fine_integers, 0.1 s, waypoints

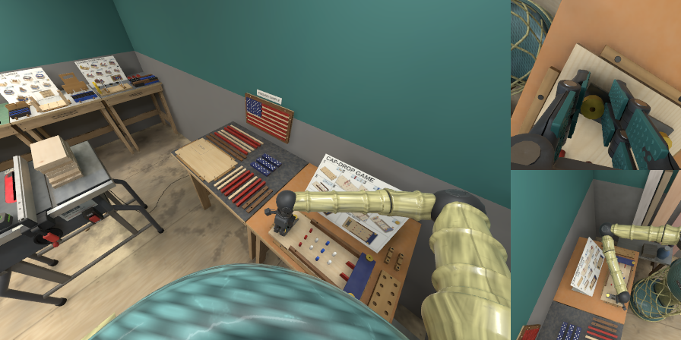R 515 -50 895, 0 0 -100, 94 -35 0, 26. Base. Camera 130 12 1685, 69 11 -72, 16 -99 0
51529,-4960,89547,-25799,-17910,17,2585,0,0,0

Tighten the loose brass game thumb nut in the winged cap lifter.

51688,-4996,89528,-26354,-17092,-3,0,0,-2,-4
